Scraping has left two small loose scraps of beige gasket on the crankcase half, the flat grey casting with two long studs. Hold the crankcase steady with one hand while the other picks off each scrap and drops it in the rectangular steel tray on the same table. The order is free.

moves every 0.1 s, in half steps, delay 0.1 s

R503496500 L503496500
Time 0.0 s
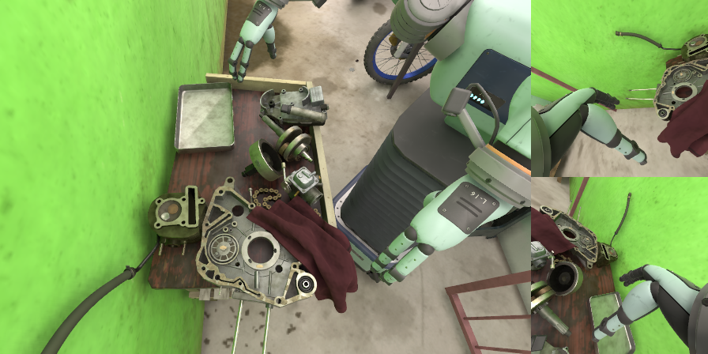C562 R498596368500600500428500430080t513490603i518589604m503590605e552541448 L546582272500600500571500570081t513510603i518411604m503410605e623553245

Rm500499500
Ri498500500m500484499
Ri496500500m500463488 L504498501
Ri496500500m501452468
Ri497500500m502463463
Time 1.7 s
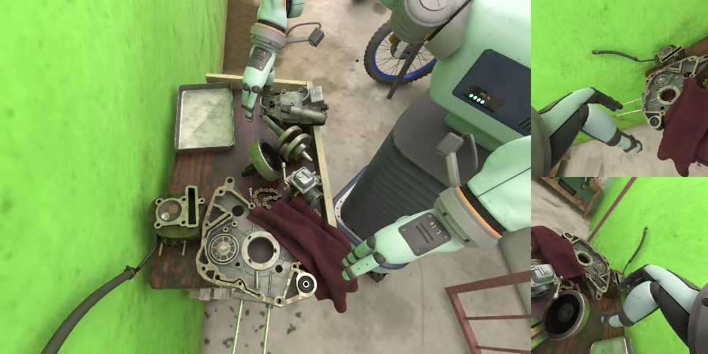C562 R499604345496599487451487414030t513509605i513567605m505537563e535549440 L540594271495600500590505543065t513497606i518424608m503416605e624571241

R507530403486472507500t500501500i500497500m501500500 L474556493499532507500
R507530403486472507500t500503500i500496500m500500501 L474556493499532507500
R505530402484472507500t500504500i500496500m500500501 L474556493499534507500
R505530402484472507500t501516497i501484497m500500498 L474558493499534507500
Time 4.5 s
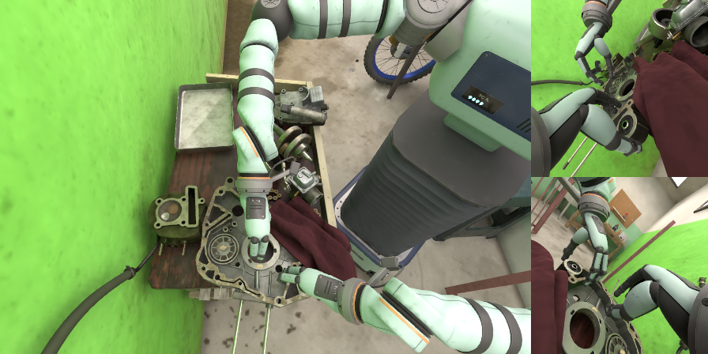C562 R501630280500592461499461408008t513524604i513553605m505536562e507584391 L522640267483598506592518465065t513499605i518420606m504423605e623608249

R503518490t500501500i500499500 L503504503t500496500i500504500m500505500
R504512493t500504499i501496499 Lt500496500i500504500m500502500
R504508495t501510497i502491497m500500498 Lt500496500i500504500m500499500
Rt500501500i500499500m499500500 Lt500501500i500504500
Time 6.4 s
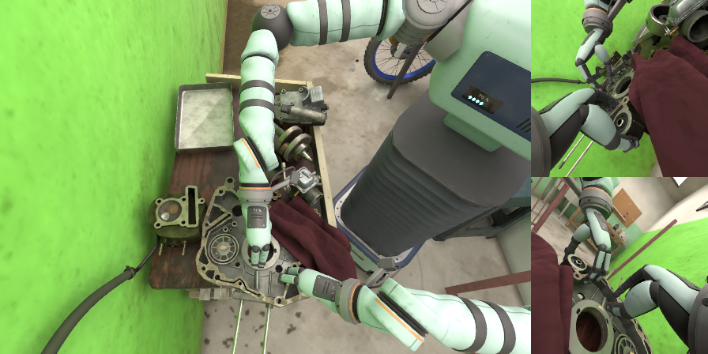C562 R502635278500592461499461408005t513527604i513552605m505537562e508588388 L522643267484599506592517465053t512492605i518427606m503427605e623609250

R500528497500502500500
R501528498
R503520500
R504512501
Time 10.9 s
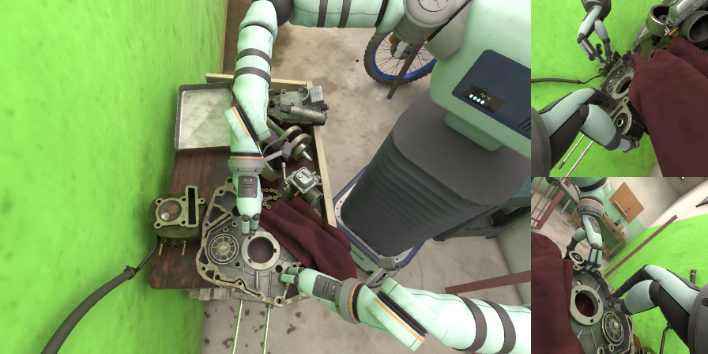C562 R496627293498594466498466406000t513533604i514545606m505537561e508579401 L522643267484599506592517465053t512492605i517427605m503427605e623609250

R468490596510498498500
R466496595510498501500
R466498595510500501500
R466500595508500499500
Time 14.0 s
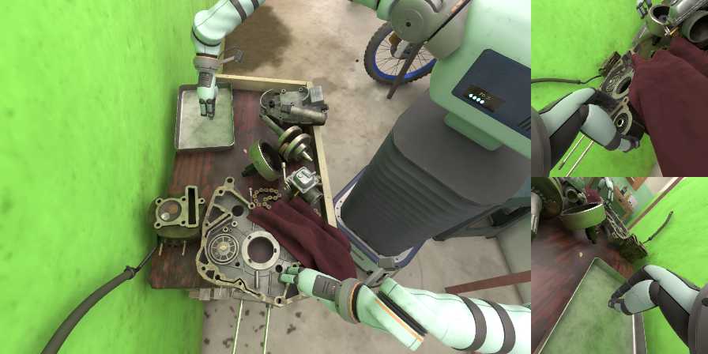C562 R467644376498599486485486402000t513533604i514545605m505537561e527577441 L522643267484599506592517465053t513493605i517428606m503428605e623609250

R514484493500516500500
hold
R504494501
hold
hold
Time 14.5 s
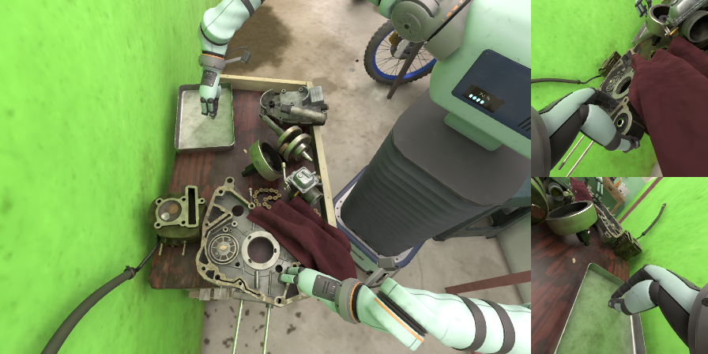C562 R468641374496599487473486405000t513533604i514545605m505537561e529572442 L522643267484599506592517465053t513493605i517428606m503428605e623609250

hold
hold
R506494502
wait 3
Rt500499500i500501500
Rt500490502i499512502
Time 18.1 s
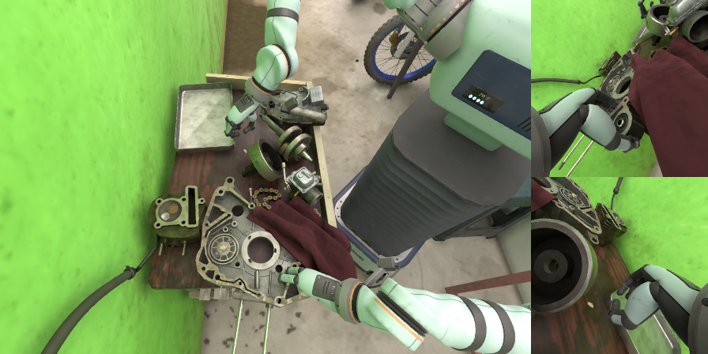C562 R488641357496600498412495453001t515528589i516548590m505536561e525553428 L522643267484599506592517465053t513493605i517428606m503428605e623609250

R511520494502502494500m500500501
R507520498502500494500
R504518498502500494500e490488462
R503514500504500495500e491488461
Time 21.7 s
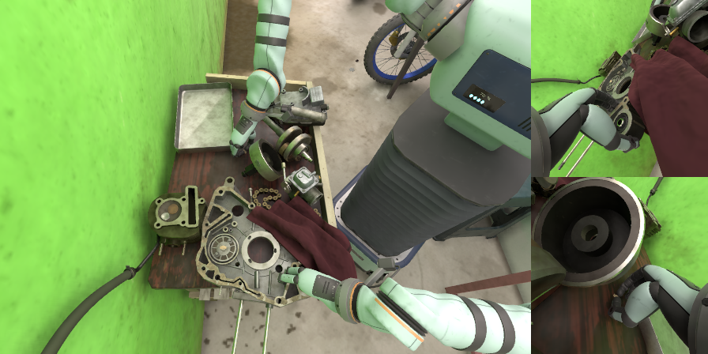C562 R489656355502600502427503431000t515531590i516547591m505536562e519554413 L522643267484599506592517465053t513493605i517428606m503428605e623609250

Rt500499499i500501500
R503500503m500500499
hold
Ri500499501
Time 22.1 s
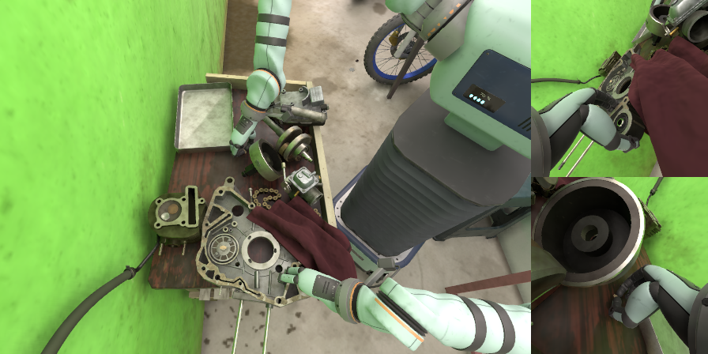C562 R489656355502600502427503431000t514531590i516546591m505536562e519554413 L522643267484599506592517465053t513493605i517428606m503428605e623609250

Rt500501500m500500499
hold
hold
hold
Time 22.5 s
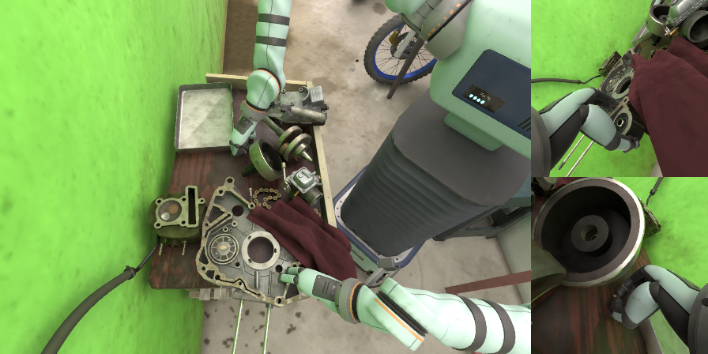C562 R489656355502600502427503431000t514531590i516546591m505536561e519554414 L522643267484599506592517465053t513493605i517428606m503428605e623609250

R503498503
R503494503
R504492501
R503488500
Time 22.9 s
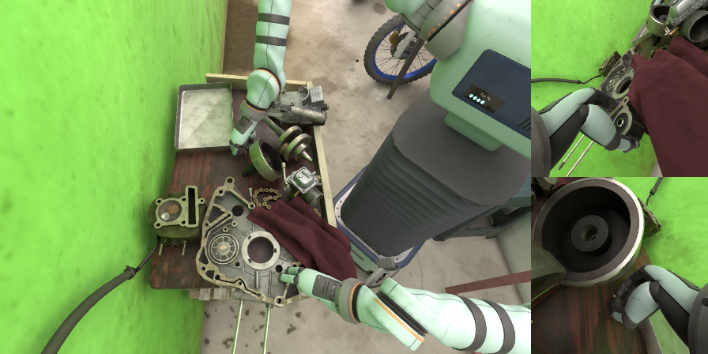C562 R489656355502600502427503431000t514531590i516546592m505536561e519553414 L522643267484599506592517465053t513493605i517428606m503428605e623609250

R501482498
R503478500
R503472500
R502466501
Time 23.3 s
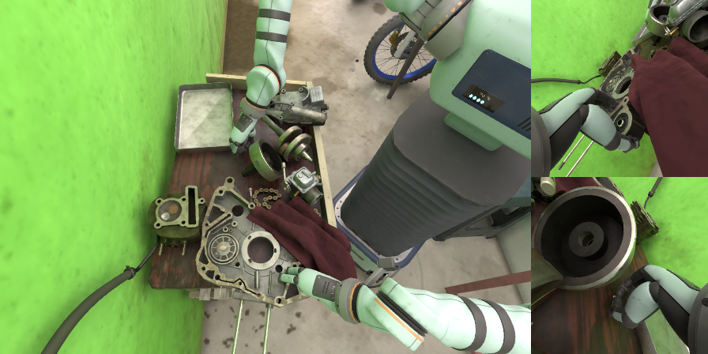C562 R489654355502600502427503431000t514532590i516546592m505536561e520551414 L522643267484599506592517465053t513493605i517428606m503428605e623609250

R503464500
R503466500
R504478501
hold
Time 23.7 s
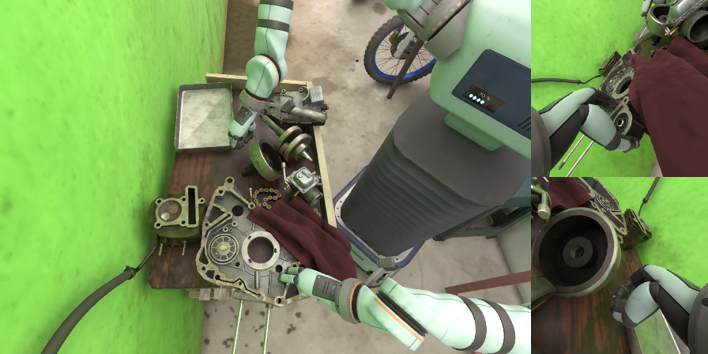C562 R489647355502600502427503431000t514532590i516546592m505536561e522547416 L522643267484599506592517465053t513493605i517428606m503428605e623609250

R502494501
hold
hold
R491494508499498502500
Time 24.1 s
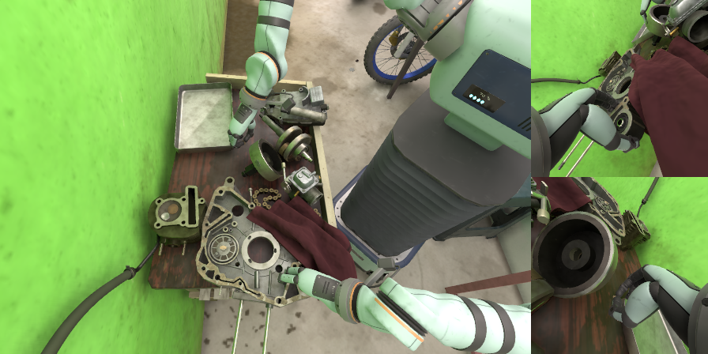C562 R489646355502600502427503431000t514532590i516546592m505536561e523546416 L522643267484599506592517465053t513493605i517428606m503428605e623609250

R474492518499496502500
R462492526497494503500
R455494530497494503500
R453502531497496503500
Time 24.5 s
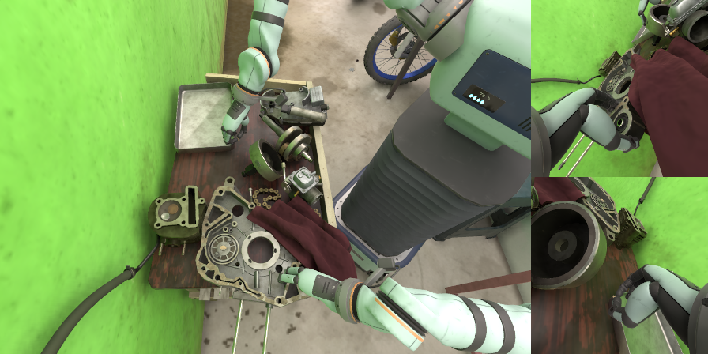C562 R484646358501600501429502429000t514532590i516546592m505536561e523546417 L522643267484599506592517465053t513493605i517428606m503428605e623609250

R453510531497496503500
R458520527497494503500
R465528525497494503500
R473526522497494503500
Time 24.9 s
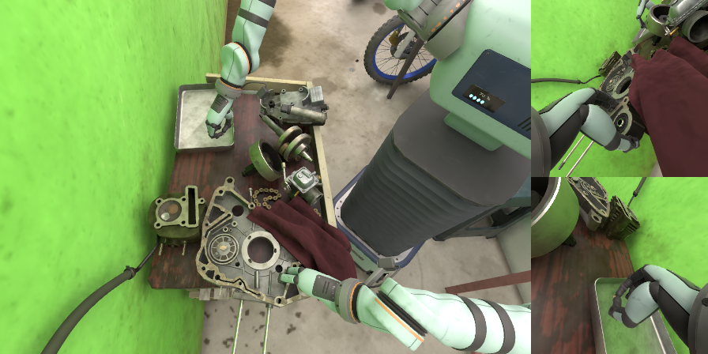C562 R473649364500600499432499426000t514532590i516546592m505536561e522550418 L522643267484599506592517465053t513493605i517428606m503428605e623609250

R481516516499496504500
R491506508499498504500
hold
hold
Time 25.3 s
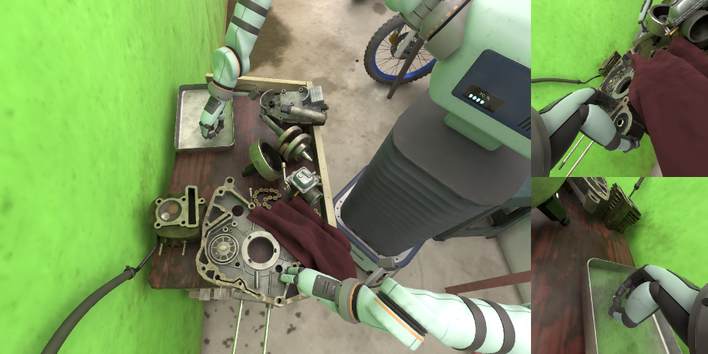C562 R468654367498600498435497424000t514532590i516546592m505536561e520557420 L522643267484599506592517465053t513493605i517428606m503428605e623609250

hold
hold
Rt500498501i499502500
R503494500t500494501i499507500m500500501
Rt500491501i499510500m500500502
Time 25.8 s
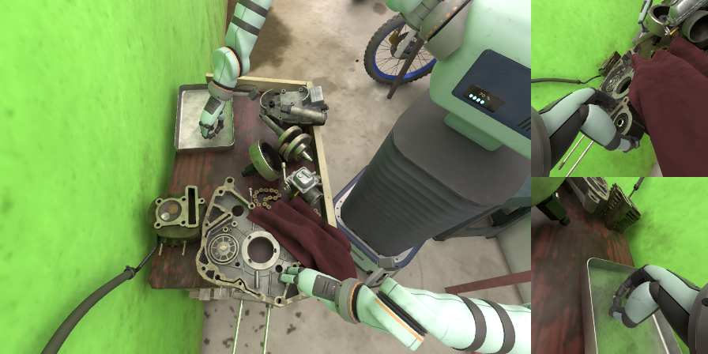C562 R468654367498600498435497424000t514532590i516546592m505536561e520557420 L522643267484599506592517465053t513493605i517428606m503428605e623609250

Rt500492500i499509500
hold
hold
hold
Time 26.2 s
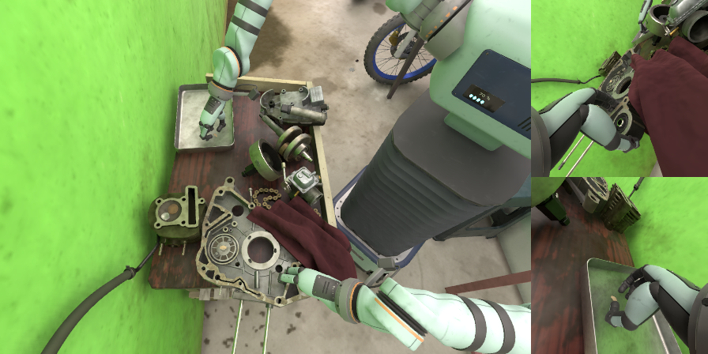C562 R468654367498600498435497424011t514523591i514556592m505536563e520557420 L522643267484599506592517465053t513493605i517428606m503428605e623609250

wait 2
R503494500
R503488500
R504478498
R507464495496500502500
R509454489493500505500
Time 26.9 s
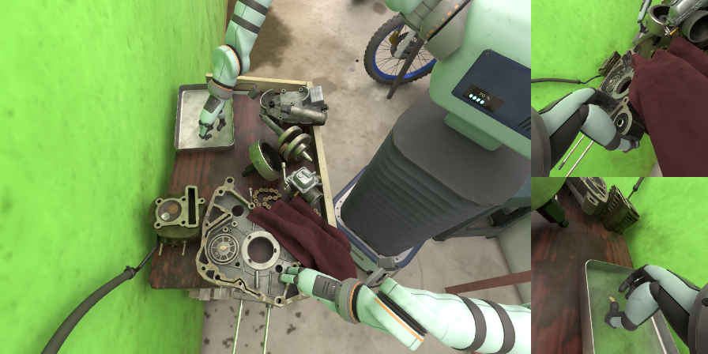C562 R468652367497600498435497424012t514522591i514557592m505536563e521555420 L522643267484599506592517465053t513493605i517428606m503428605e623609250

R514448481491500508500
R518446476491500508500
R513464485
R507484495499500502500
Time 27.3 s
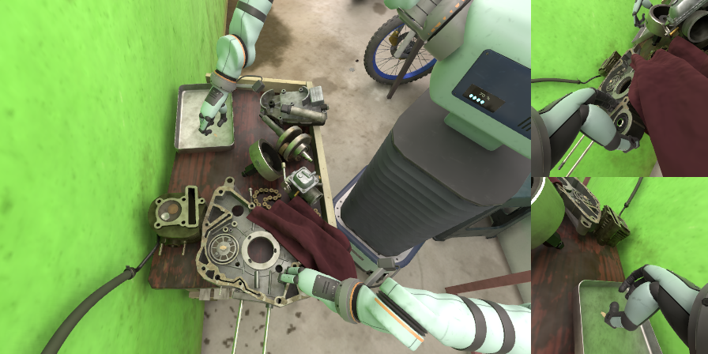C562 R470643363493599491435489425012t514522591i514557592m505536563e524551425 L522643267484599506592517465053t513493605i517428606m503428605e623609250

hold
hold
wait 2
R504492501
hold
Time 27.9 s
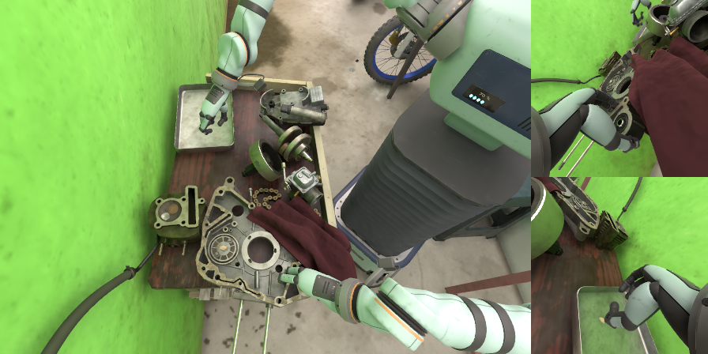C562 R471641362492599491435488425012t514522591i514557592m505536563e524551425 L522643267484599506592517465053t513493605i517428606m503428605e623609250

R503492503
hold
hold
hold
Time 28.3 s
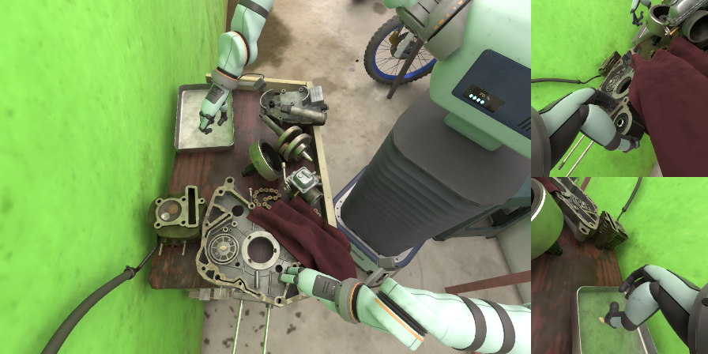C562 R471641362492599491435488425012t514522591i514557592m505536563e524551425 L522643267484599506592517465053t513493605i517428606m503428605e623609250

Rt500499501i500501502
Rt500494507i498507508
Rt500484513i498519513
Rt500474512i499526510
Rt500473506i500522504
Rt499482501
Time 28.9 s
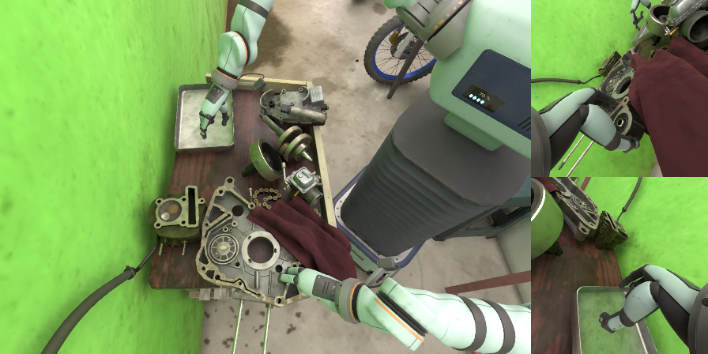C562 R471641362492599491435488425035t515508603i512575605m505536563e524551425 L522643267484599506592517465053t513493605i517428606m503428605e623609250

Rt498492499i500506499
Rt498497499
hold
Rt500499500
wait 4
Re498494490
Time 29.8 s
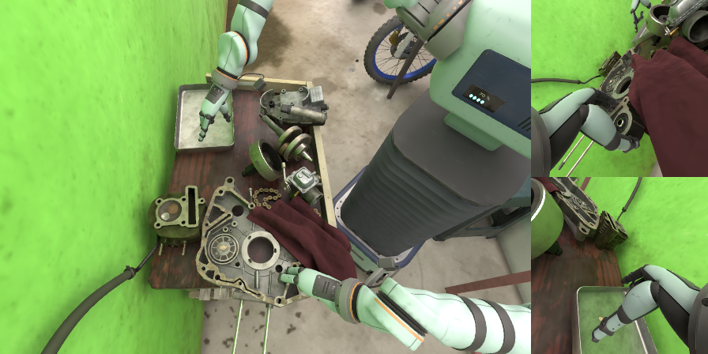C562 R471641362492599491435488425060t513489603i512588604m505536563e524551425 L522643267484599506592517465053t513493605i517428606m503428605e623609250

hold
hold
R513482498497490503500t500506501i500495501
R521470494493478505500t500512501i500489501
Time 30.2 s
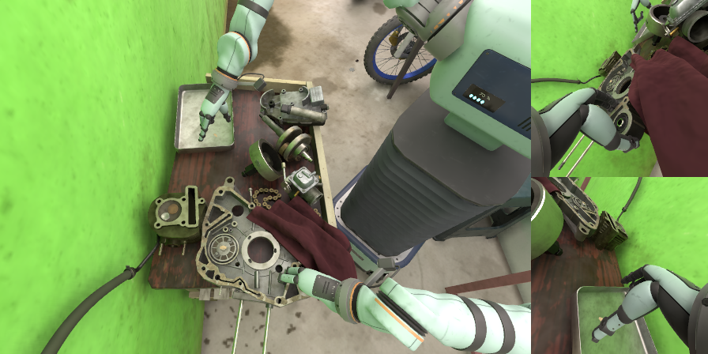C562 R471641362492599490436488424060t513489603i512587604m505536563e524550425 L522643267484599506592517465053t513493605i517428606m503428605e623609250

R525462492492474506500t500513501i500488500e514506533
R529456491492476506500e517504533
R535452487493478505500t500507499i500492499e516498527
R540448481492476503500t499504498i500489500e516492519
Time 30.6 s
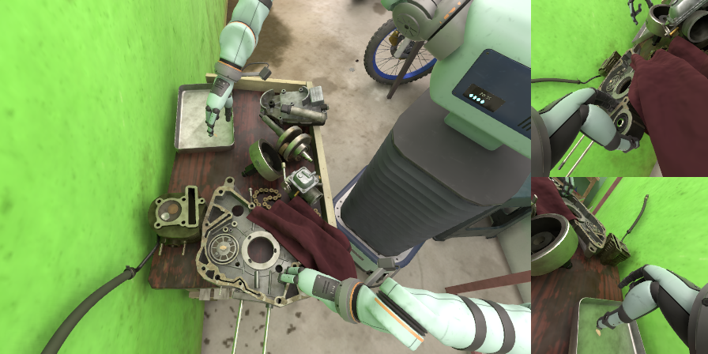C562 R476634359490598483451480415039t513503606i513574605m505536563e527551431 L522643267484599506592517465053t513493605i517428606m503428605e623609250

R539448476492474503500t499508499i500486500e511492509
R534452466490474505500t500511500i500488500
R529460457492474503500t500511500i500488500
R526470448494472500500t500511500i500495500
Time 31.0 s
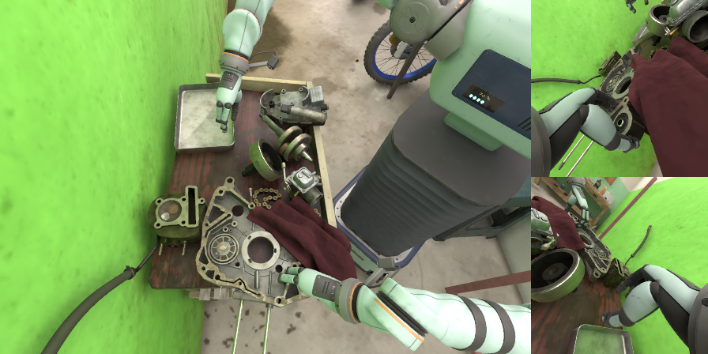C562 R483624352491596475469473409023t513512604i513560605m505536563e530549434 L522643267484599506592517465053t513493605i517428606m503428605e623609250

R520478449498474499500t500510500i500495500e474584515
R508486457500480500500t500510500i500496500e471608515
R501492456499484502500t500505499i501491498m500500499e470598498
R502498449499480502500t500501500i500498500m500501500e463590473
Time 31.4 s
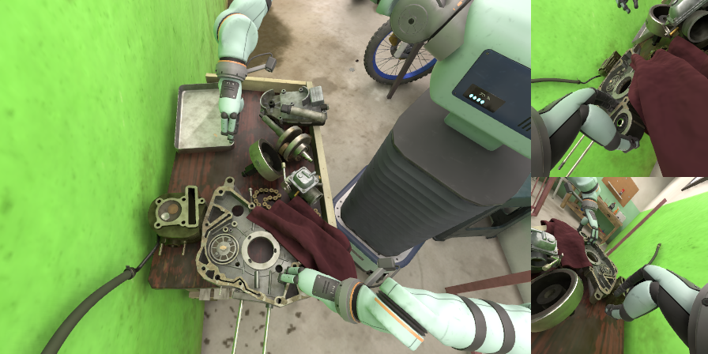C562 R486621342496596473484473405010t513523605i513554605m505536563e526563436 L522643267484599506592517465053t513493605i517428606m503428605e623609250

R502500439500476503500t500503499i500497499m500500499 Lt503478497
R502502433500482503500t501513496i502489496m500500498
R502500433t500502500i500502500m500500501
R504500434t500504499i500497499m499500500
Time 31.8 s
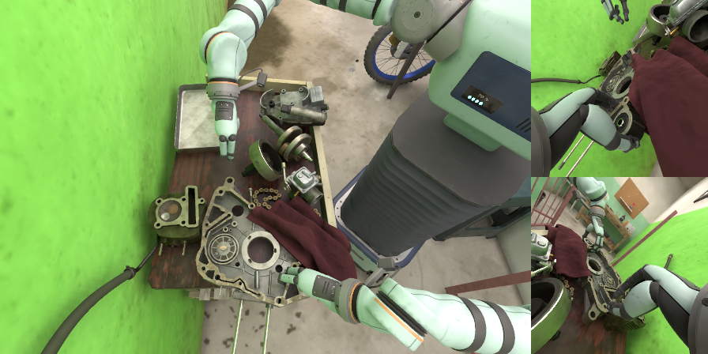C562 R485621329500596473499473404001t513528603i514547604m505537561e518579428 L522643267484599506592517465053t513493605i518428606m503428605e623609250

R504502434t500495502i499508503m500500501
R501502435i499505502
R501504435
R501506435t500498501
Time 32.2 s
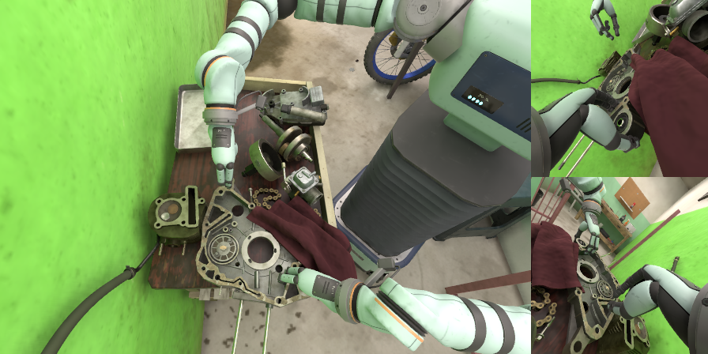C562 R485623312500596473499473404003t513528604i513551605m505537562e512585416 L522643267484599506592517465053t513493605i518428606m503428605e623609250

R499510436
R498514438
R497518439
R497520445
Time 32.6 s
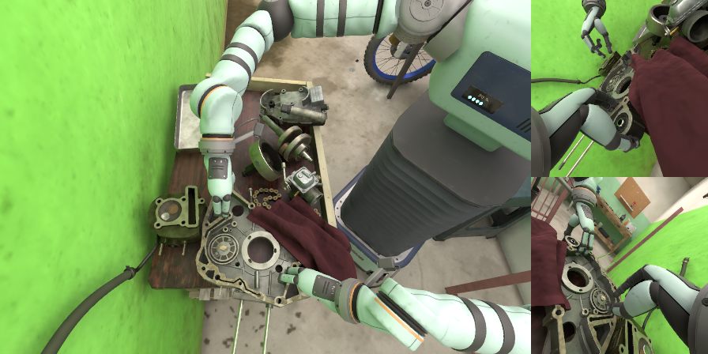C562 R484626298500596473499473404005t513526605i513552606m505537562e509591402 L522643267484599506592517465053t513493605i518428606m503428605e623609250

R496522449
R496520459
R498516472
R500508484
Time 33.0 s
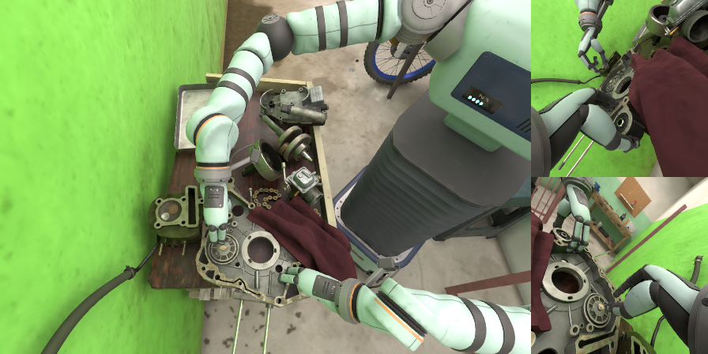C562 R483632288500596473499473404005t513526605i513552606m505537562e509595391 L522643267484599506592517465053t513493605i518428606m503428605e623609250

R502500494
R503496500500500500500
hold
hold
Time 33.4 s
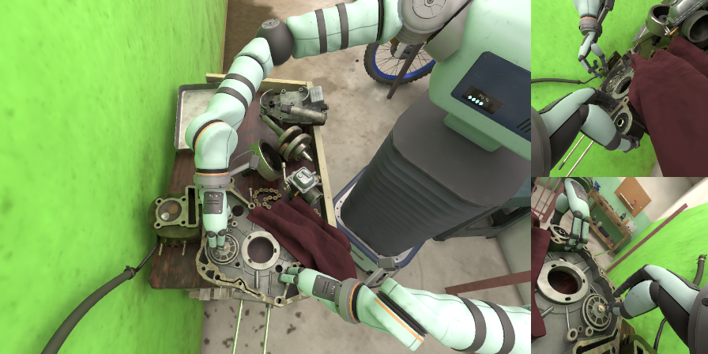C562 R482633286500596472499472404005t513526605i513552606m505537562e509596388 L522643267484599506592517465053t513493605i518428606m503428605e623609250

R503506500
R498518499
R498524499 Lt501478497
R501526498
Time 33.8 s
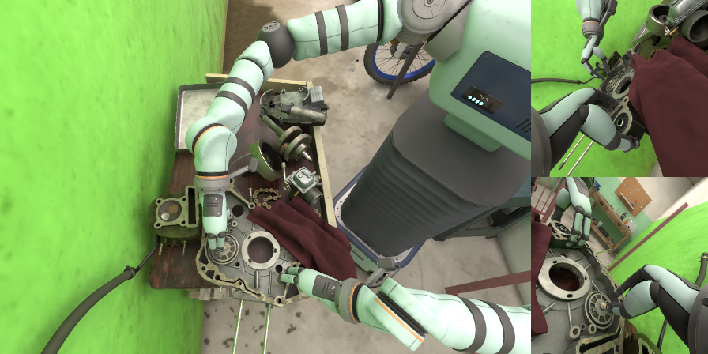C562 R482636286500596472499472404005t513526605i513552606m505537562e510597388 L522643267484599506592517465053t513493605i518428606m503428605e623609250

R503520500
R503514500
R503506500
hold
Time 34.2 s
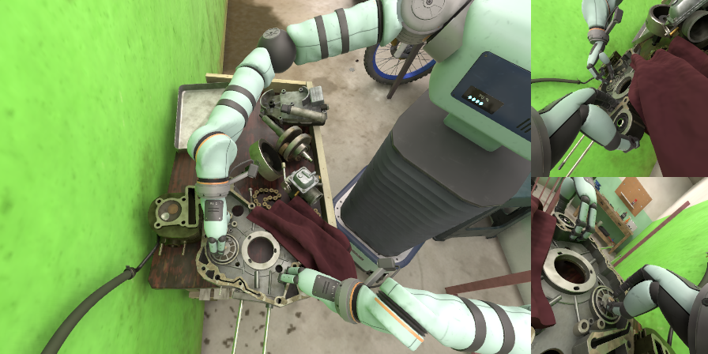C562 R481641286500596472499472404005t513527605i513552606m505537562e510600387 L522643267484599506592517465053t513493605i517428606m503428605e623609250

hold
Rt499502500i500498500
Rt500505500i501495500
Ri501494500
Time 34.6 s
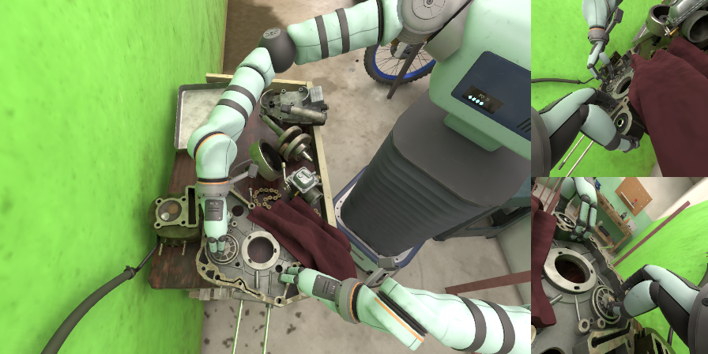C562 R481641286500596472499472404003t513529604i513551606m505537562e510600386 L522643267484599506592517465053t513493605i517428606m503428605e623609250

Rt500504500i501494500
Rt500498500i501494499
Rt500501499i500498499
Rm500500499
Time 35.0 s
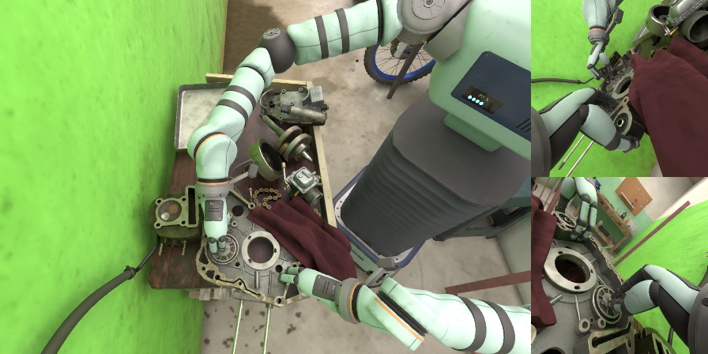C562 R481641286500596472499472404000t513531604i514545606m505537562e510600386 L522643267484599506592517465053t513493605i517428606m503428605e623609250

Rt500501500
hold
hold
hold
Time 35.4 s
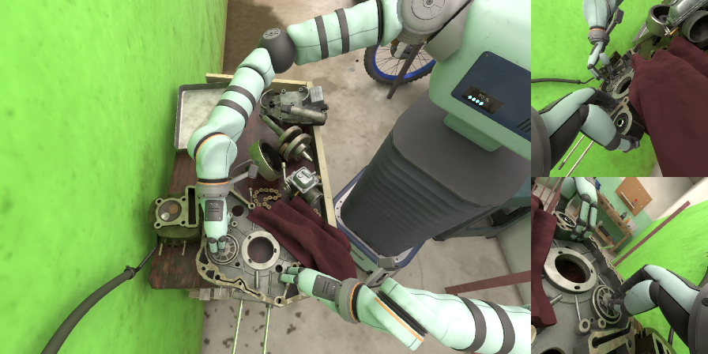C562 R481641286500596472499472404000t513532604i514546605m505537561e510600386 L522643267484599506592517465053t513493605i517428606m503428605e623609250

hold
hold
hold
hold
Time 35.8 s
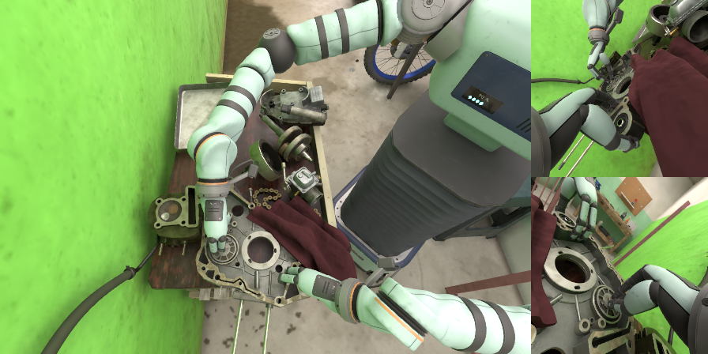C562 R481641286500596472499472404000t513532604i514546605m505537561e510600386 L522643267484599506592517465053t513493605i517428606m503428605e623609250

hold
R504494501
R504492501
R503488500
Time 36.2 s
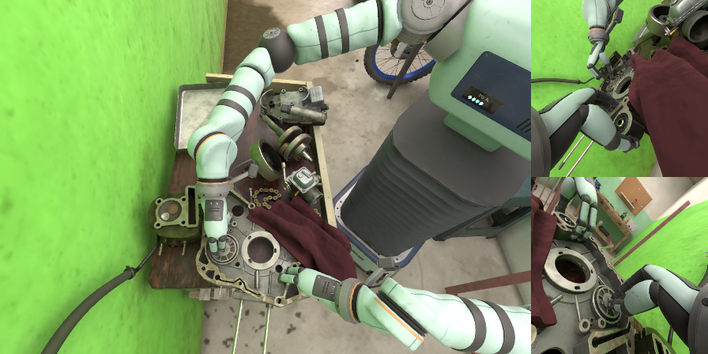C562 R482641286500596473499473404000t513532604i514545605m505537561e510600387 L522643267484599506592517465053t513493605i517428606m503428605e623609250

R503484500
R504478501
R504470501t500504500i501497500m500500501
R503466500
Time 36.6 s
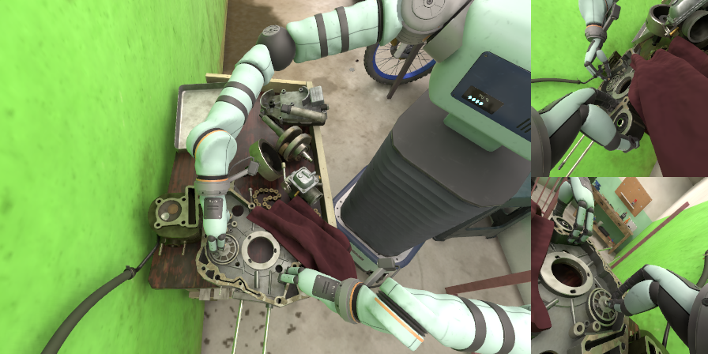C562 R482637286500596472499472404000t513532604i514545605m505537561e510599387 L522643267484599506592517465053t513493605i517428606m503428605e623609250

R503468500t500504500i500497500
R504478501t500501500i500499500
Rt500502499i500498499m500500499
Rt500503499i500496499
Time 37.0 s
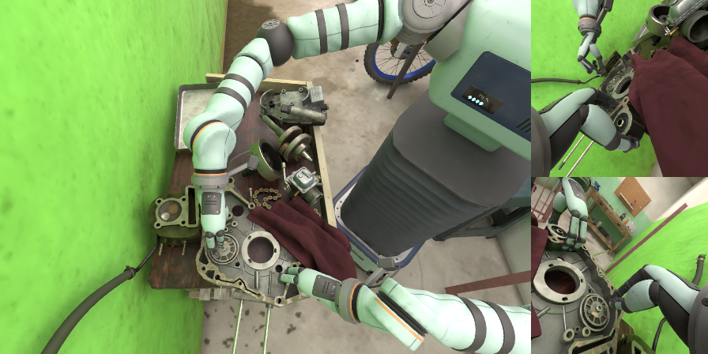C562 R482633286500596472499472404000t513534605i514544606m505537562e509596387 L522643267484599506592517465053t513493605i517428606m503428605e623609250

R503498500
hold
hold
R503504500
